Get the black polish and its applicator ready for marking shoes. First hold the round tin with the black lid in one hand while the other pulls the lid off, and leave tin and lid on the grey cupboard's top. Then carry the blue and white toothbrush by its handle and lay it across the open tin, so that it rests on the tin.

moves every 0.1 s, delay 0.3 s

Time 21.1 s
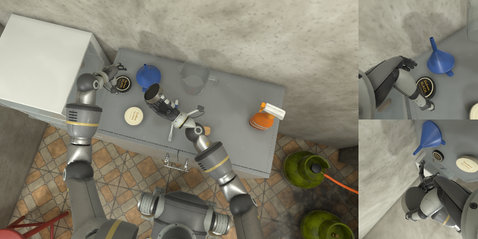C577 R483709325447426540441567546063t513502605i518577605m503579605r489575602l477575591e560728228 L443739349526596492476499403081t513515601i518406602m503406602r489406600l477408583e418713255

L524460480495504484500
L528463479495504484500
L531467479495504484500e512507501
L532469479495504484500e515509501
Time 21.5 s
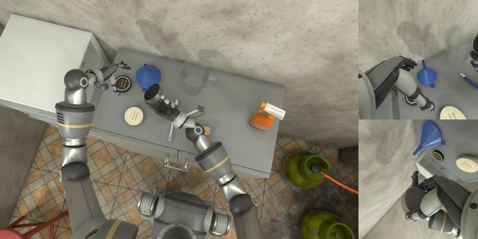C577 R483709325447426540441567546063t513502605i518577605m503579605r489575602l477575591e560728228 L452719341547587484470498405081t513515601i518406602m503406602r489406600l477408583e417712255

L532475479496504486500
L530483481496503489500
L526494485497502492500
L521507490499501495500
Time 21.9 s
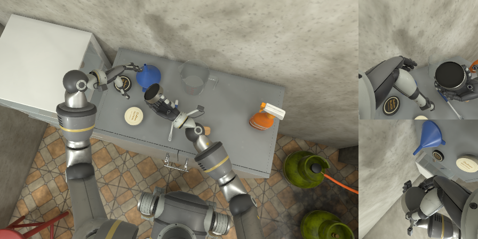C577 R483709325447426540441567546063t513502605i518577605m503579605r489575602l477575591e560728228 L467704331565572475465499407081t513515601i518406602m503406602r489406600l477408583e423716255

L516514493
L511514495
L507509497
hold
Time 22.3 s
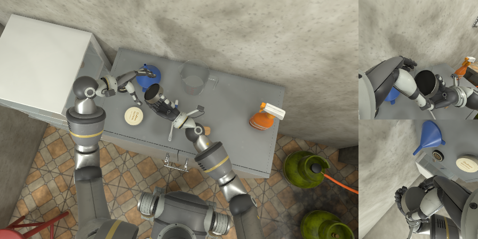C577 R483709325447426540441567546063t513502605i518577605m503579605r489575602l477575591e560728228 L478703325571564471462500407081t513515601i518406602m503406602r489406600l477408583e427721252

hold
hold
L502502499t500498502i500505503m500503502r500503502l500503503
L504504499t500496503i500507503m500504503r500505502l500505503
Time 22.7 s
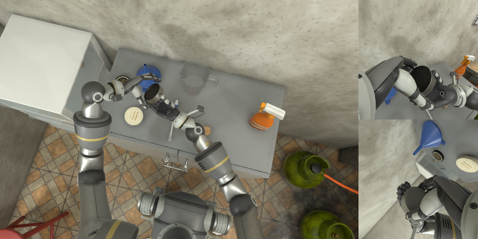C577 R483709325447426540441567546063t513502605i518577605m503579605r489575602l477575591e560728228 L480706324571564471462500407081t513515601i518406602m503406602r489406600l477408583e428722251

L503504499t500495502m500504502r500505502l500504503
Lt500493502i500504501m500505501r500505501l500503502
Lt500493502m500505500r500505500
Lt500494501m500505500r500505500l500502501
Lt500499500m500506500r500505500
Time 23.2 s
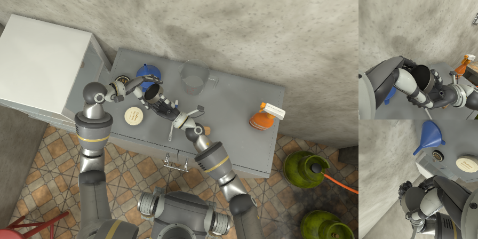C577 R483709325447426540441567546063t513502605i518577605m503579605r489575602l477575591e560728228 L481708324571564471462500407081t513511603i518412605m503410605r489410602l477412586e428723250

Lm500506501r500506500
Lt500501500m500506500r500505500
Lt500497500m500505500r500505500
Lt500494500m500499500r500505500
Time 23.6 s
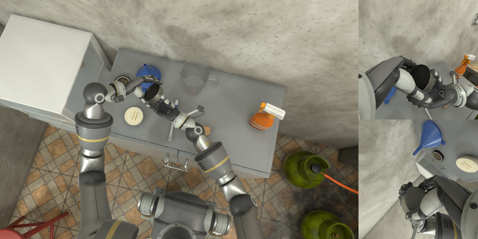C577 R483709325447426540441567546063t513502605i518577605m503579605r489575602l477575591e560728228 L481708324571564471462500407077t513505604i518414605m504417605r489417602l477414587e428723250

Lm500499500r500505500l500496498
Lt500495500r500505500
Lt500494500r500501500
Lt500498500i500503501r500498500l499500500
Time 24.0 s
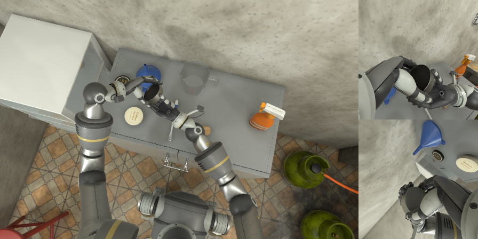C577 R482709325447426540441567546063t513502605i518577605m503579605r489575602l477575591e560728228 L481708324571564471462500407072t513501604i518414605m504419605r490424602l477414587e428723250

Lt500491501i500507502m500503500l500501501
Lt500483500i499511502m500505500r501500500
Lt501477499i499513502m500507500r500501500
Ll500501501
Lt500489500i500505501m500503500
Lt500501500i500499500m500499500r501500500l500499500
Lt500501500i500499500r500499500l500498499
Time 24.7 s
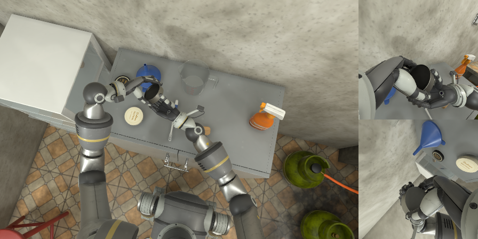C577 R483709325447426541441567546063t513502605i518577605m503579605r489575602l477575591e560728228 L481708324571564471462500407068t513498605i518416605m503419605r489423602l476412586e428723250

Lt500501500i500499500m500499500l500498499
Lt500501500i500499500m500499500r500498500l500497498
Lm500498500r500498500l500497498
Lt500503500i500497499m500496500r500496500l500497498
Lm500498500
Lm500499500
Lt500504500i499500500r500496500l500501501
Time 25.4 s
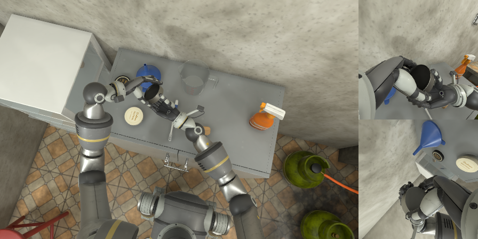C577 R483709325447426540441567546063t513502605i518577605m503579605r489575602l477575591e560728228 L481708324571564471462500407073t513500605i518413605m503417605r489421602l477409584e428723250

L499499500i500501501r500496500l500503502
L498497501i500502501l500503502
L497496501i500503501l500503502
hold
Ll500502501
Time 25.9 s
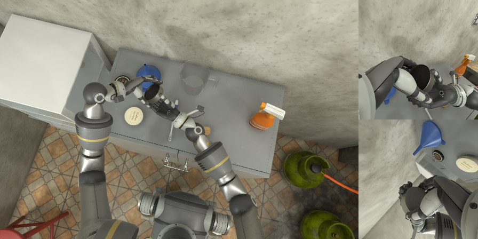C577 R483709325447426540441567546063t513502605i518577605m503579605r489575602l477575591e560728228 L481707324571564471462500407081t513506605i518411604m503415605r489415602l477410584e428722250

Ll500502501
Ll500502501
Lt500497500i500504500m500504500r500504500l500500501
Lt500495500i500505500m500505500r500505500
Li500505500m500505500r500505500l500501501
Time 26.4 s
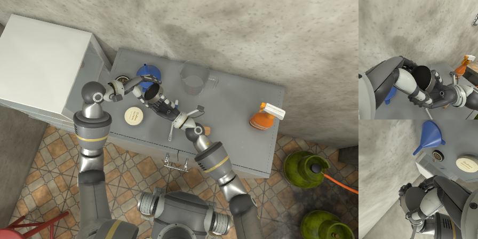C577 R483709325447426540441567546063t513502605i518577605m503579605r489575602l477575591e560728228 L480706324571564471462500407079t513506605i518414605m503415605r489415602l477414586e428722251

Lt500496500i500499500m500501500r500505500l500503502
L500500500t500496500r500505500l500504502
Lt500496500r500505500
Rt502533495m501489500 Lt500496500r500505500l500504502
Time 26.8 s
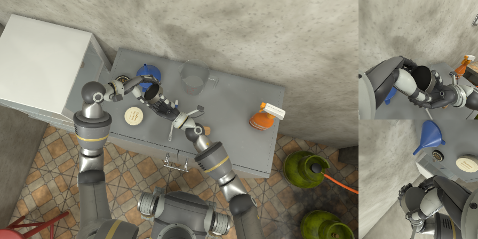C577 R482709325447426540441567546063t513502605i518577605m503579605r489575602l477575591e560728228 L480706324571564471462500407070t513501605i518418605m503418605r489421602l477415588e428722251

Li500503500m500502500r501500500
Lt500488500i500508501m500505500r500499500l500502501
Lt500480499i500511501m500507500r501500500
Lt500478499i499510502m500507500r500503500
Lt500477498i499512501m500509500r500505500l500501500
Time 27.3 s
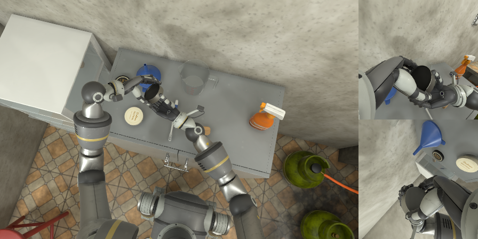C577 R483709325447426540441567546063t513502604i518577605m503579605r489575602l477575591e560728228 L480707324571564471462500407068t513498605i518417605m503418605r489424602l477421590e428722251

Ll500502501
hold
Lm501509500
Rt501517500i499490501m501494500r501498500
Rt499500500i500500501m500499500r500500501
Rt500499500i500501500m500501500r500501500l500501500
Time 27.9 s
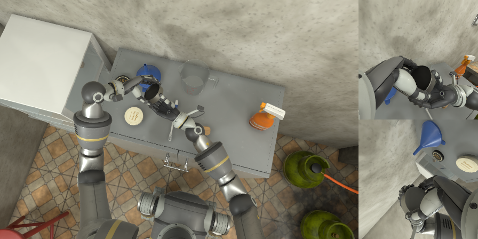C577 R483709325447426540441567546064t513502604i518577605m503579605r489575602l477575591e560728228 L480707324571564471462500407065t514497605i518419605m503419605r489424602l477424591e428722251

hold
Rt500501500i500500499m500501500r500501500l500502500
Rt500499500i500501500m500501500r500502500
Rt500496500i500505500m500505500r500506500l500504498
Rt500491499i500508500m500508500r500509500l500508496
Rt500491499i500505500m500507500r500511500l501507497
Ri500504499
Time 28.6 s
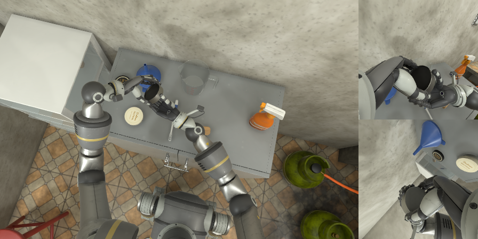C577 R483709325447426540441567546072t513498604i518582605m503582605r489579602l476578591e560728228 L480707324571564471462500407065t513497605i518419605m503419605r489425602l477424591e428722251

Rl500506497
Rl499505497
Rl499503498
hold
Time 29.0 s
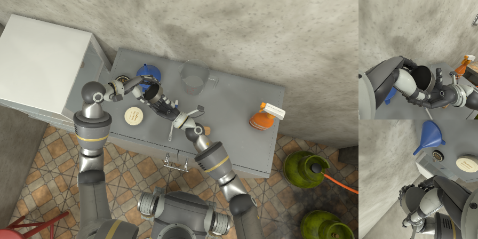C577 R483709325447426540441567546081t513489603i518588605m503589605r489589602l477585587e560728228 L480707324571564471462500407065t513497605i518419605m503419605r489425602l477424591e428722251

R503504498 L497496501t499477498r501504500
R510512496 L492490504
R520517491 L483491505500500502500
R530518485 L474499505502499506500
R537511479 L466510503503498509500
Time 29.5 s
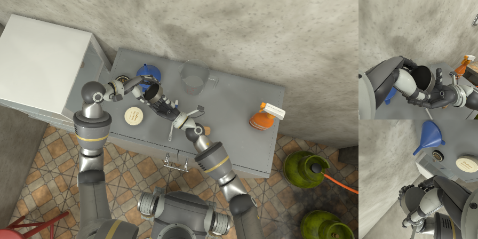C577 R484710324447426540441567546081t513489603i518587605m503589605r489589602l477585587e560729227 L479705324571564471462500407065t513497605i518419605m503419605r489425602l477424591e427721252

R540498475 L461521501504497512500
R540489473 L460529501504497514500
R539487473 L460532501505497514500
R536488475 L462534500505497515500e485502482
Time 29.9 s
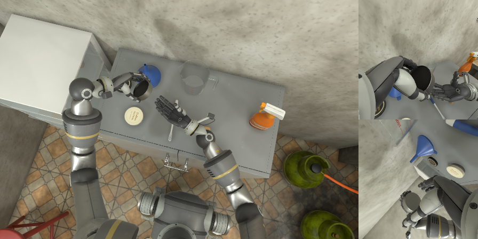C577 R498716317447426541441567546081t513489603i518587605m503589605r489589602l477585587e573733216 L466707326565572475464499407065t513497605i518419605m503419605r489424602l477424591e419718249

R531490478 L465536498505498515500
R525492484 L468539498505497515500
R518494489 L471542497505497516500
R510496493 L475543497505497515500
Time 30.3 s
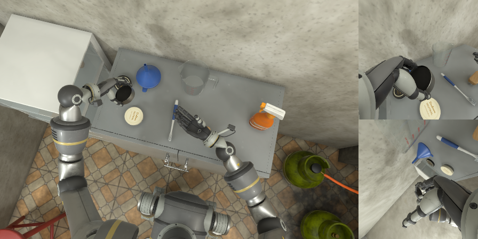C577 R514710305447426541442567546081t513489603i518587605m503589605r489589602l477585587e589731206 L449722327548586483469499405065t513497605i518419605m503419605r489424602l477424591e412719241

R505498497 L479543496505497514500
L483541496504498512500
R500500500 L487537497503498509500
L492533499502499506500
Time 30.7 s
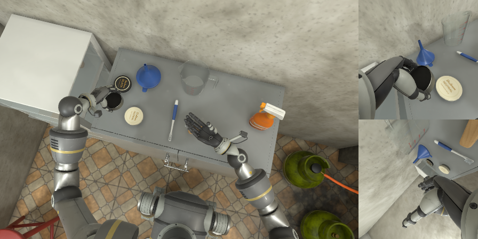C577 R521708301447426541441567546081t513489603i518587605m503589605r489589602l477585587e594730202 L436741326528596492473499404065t513497605i518419605m503419605r489424602l477424591e409721231

L496528499501499503500
L499522499
L500516500500500501500
L500510500
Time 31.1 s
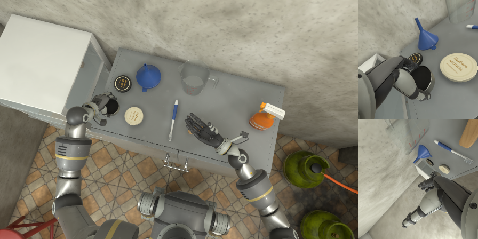C577 R521708301447426541441567546081t513489603i518587605m503589605r489589602l477585587e594730202 L430757325516599496475500403065t513497605i518419605m503419605r489424602l477424591e410724227

L500504500
hold
Lt501477498m500509500
hold
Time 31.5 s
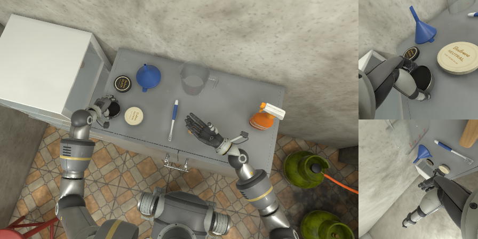C577 R521708301447426540441567546081t513489603i518587605m503589605r489589602l477585587e594730202 L430763324515599496475500403065t513497605i518419605m503419605r489424602l477424591e411725226

Lt500488500i500505501m500504500r500502500
Lt499500500i500501500m501500500r500500501
Li500499500m500499500r500499500l500499500
Lt500501500
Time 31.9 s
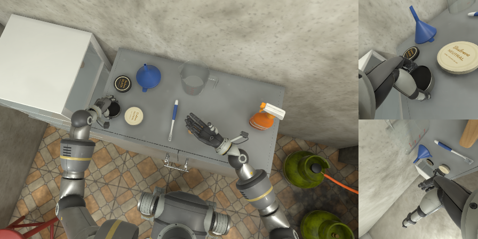C577 R521708301447426540441567546081t513489603i518587605m503589605r489589602l477585587e594730202 L430764324515599496475500403065t513497605i518419605m503419605r489424602l477424591e411725226

Li500499500m500499500r500499500l500498499
Li500499500m500499500r500498500
Lt500504500i500496500m500495500r500495500l500495498
Lt500509499i500493499m500492500r500490500l499489495
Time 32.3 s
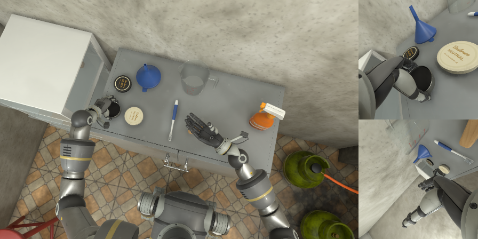C577 R521708301447426540441567546081t513489603i518587605m503589605r489589602l477585587e594730202 L430764324515599496475500403069t513499604i518417605m503417605r489422602l478424591e411725226

Lt500512498i500491497m500490498r501491500l499488494
Li500495498m500494499r501493499
Lt500504499i500499499m500499499r500495499
Li499500500m500502501
Li500499500
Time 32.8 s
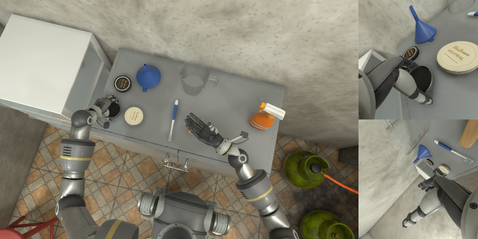C577 R521708301447426540441567546081t513489603i518587605m503589605r489589602l477585587e594730202 L430764324515599496475500403081t513510603i518410604m503408604r489413602l477414587e411725226

hold
hold
hold
L500494500
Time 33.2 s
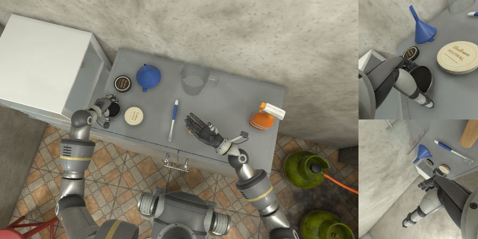C577 R521708301447426540441567546081t513489603i518587605m503589605r489589602l477585587e594730202 L430764324515599496475500403081t513512603i518410604m503409605r489409601l477413586e411725227

L500483500
L500474500
L500468500
L500469500e495495505
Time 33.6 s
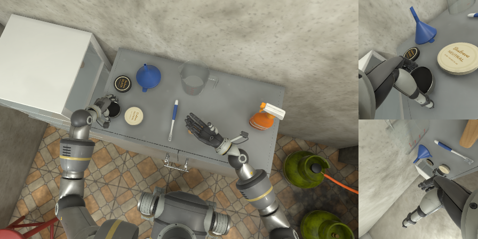C577 R521708301447426540441567546081t513489603i518587605m503589605r489589602l477585587e594730202 L430760324515599496476500403081t512512603i518410604m503409605r489409601l477412586e410724227

L500476500
L500486500
L500494501
hold
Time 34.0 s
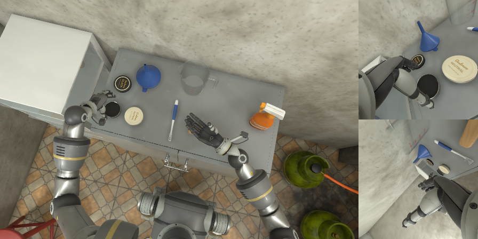C577 R521708301447426541441567546081t513489603i518587605m503589605r489589602l477585587e594730202 L430748324515599496475500403081t512512603i518410604m503409605r489409601l477412586e408722228

hold
hold
Lm500501500
Li498500500m500515499r500507502l499500500
Lt500499500i496500500m500538490r500534497l501517505
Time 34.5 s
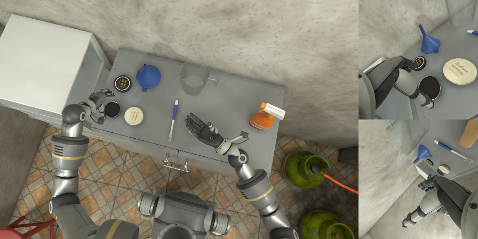C577 R521708301447426540441567546081t513489603i518587605m503589605r489589602l477585587e594730202 L430746325515599496475500403081t512512603i518410604m503409605r489409601l477412586e408721229

Li496501500m501547470r502554476l504543498
Li497501500m502535461r502544458l506552475
Lm501515470r502520460l504533461
Ll502510469
Ll500500488
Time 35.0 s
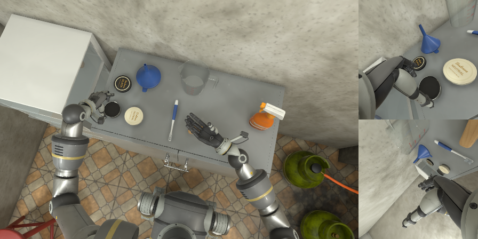C577 R521708301447426540441567546081t513489603i518587605m503589605r489589602l477585587e594730202 L430746325515599496475500403065t513511603i514411604m504456584r490457588l479446589e408721229

Ll501500498
Lr500500499l500500498
Lt500495502i499506502
L505500499500503500500t500490499i499509499
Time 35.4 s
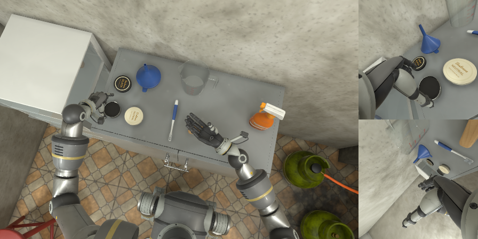C577 R521708301447426540441567546081t513489603i518587605m503589605r489589602l477585587e594730202 L430746325515599496475500403061t512511603i513411604m505463563r491466556l482468552e408721229

L511499499501507500500t500487494i500511495
L518498500502511500500t500487489i500510490
L524498499502515501500t500489488i500509488
L528498499501517501500t501490493i501509492
L529498499501517501500t501490496i501509496
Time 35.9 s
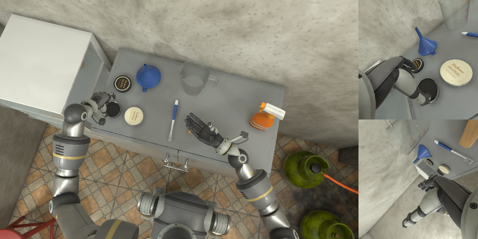C577 R521708301447426540441567546081t513489603i518587605m503589605r489589602l477585587e594730202 L435746324514599496466501406039t513496598i513425599m505463563r491466556l482467551e408721230

L528498499502517501500t500497500i500499500
L528498499502518501500t500496499i501505499m501500499r500500499l501500499
L529498499502518501500t500500499i500503500m501500500r501500500
L529498499501517501500t501498500i501505500
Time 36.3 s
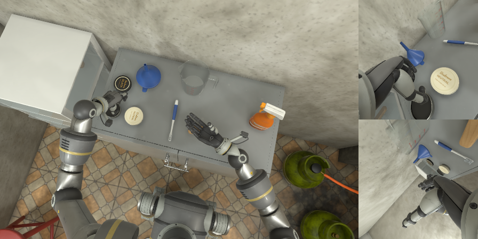C577 R521708301447426541441567546081t513489603i518587605m503589605r489589602l477585587e594730202 L447745324511599495443502418023t513485591i513435592m505463563r491466556l482467551e410721235

L529498499501517501500t500498500i500502500
L528498499502518501500t500499500i500503499
L528498498502518501500t500495499i501507498m500500498r499500498l500499499
L529498498501517501500t500499500i500500501m499500500r499500500l500500501
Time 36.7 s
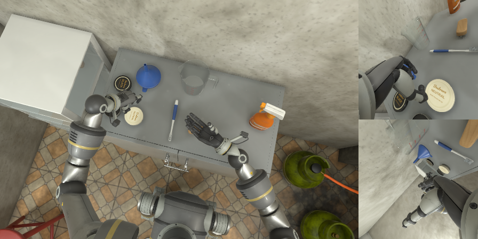C577 R521708301447426541441567546081t513489603i518587605m503589605r489589602l477585587e594730202 L460744323508600495423503437020t514483591i514439592m506463563r492466555l482467550e414720241

L529498499501517501500l500500501
L529498499502518501500i499497501m500500501r500500501
L528498499502518501500
L528497499502517501500
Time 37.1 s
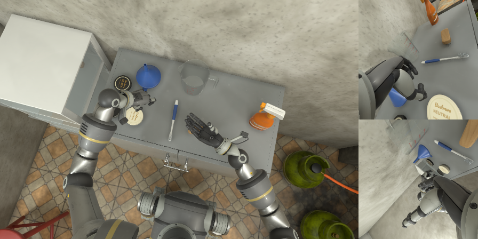C577 R521708301447426541441567546081t513489603i518587605m503589605r489589602l477585587e594730202 L473743323505600495408502460016t513481590i514441592m505463562r491466555l482467550e420719249

L529498498502517501500
L529498498501518501500
L528499499501517501500
L527501499502516501500
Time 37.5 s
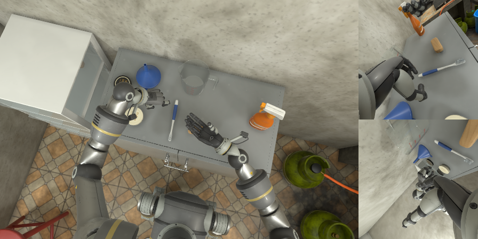C577 R521708301447426541441567546081t513489603i518587605m503589605r489589602l477585587e594730202 L485742322502600498401502486017t513481590i514440592m505463562r492466555l482467550e427718256

L523509498502514501500
L517519499501510500500
L509522500500506500500
L503518500
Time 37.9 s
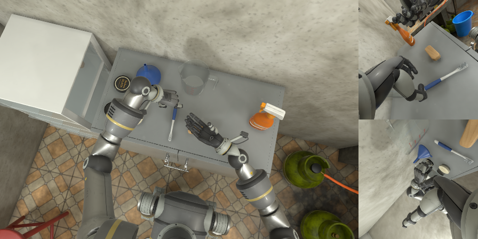C577 R521708301447426540441567546081t513489603i518587605m503589605r489589602l477585587e594730202 L497744322500600500401500511017t513481590i514440592m505463562r492466555l482467550e436716262

L500510500
hold
L500501500
hold
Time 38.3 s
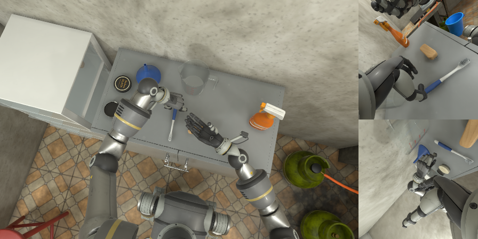C577 R521708301447426541441567546081t513489603i518587605m503589605r489589602l477585587e594730202 L499751322500600500401500516017t513481590i514440592m505463562r492466555l482467550e439717262

hold
hold
L498509500
L497519500
L497525500500501500500
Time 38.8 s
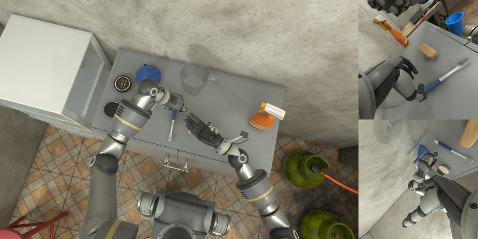C577 R521708301447426540441567546081t513489603i518587605m503589605r489589602l477585587e594730202 L499751322500600500401500516017t513481590i514440592m505463562r492466555l482467550e439717262

L498525501
L500523500
L500520500
L500516500
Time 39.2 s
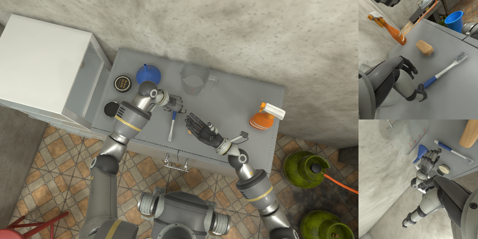C577 R521708301447426541441567546081t513489603i518587605m503589605r489589602l477585587e594730202 L498760322500600500401500517017t513481590i514440592m505463562r492466555l482467550e440719260

L500511500
L500506500
Li500499500
hold
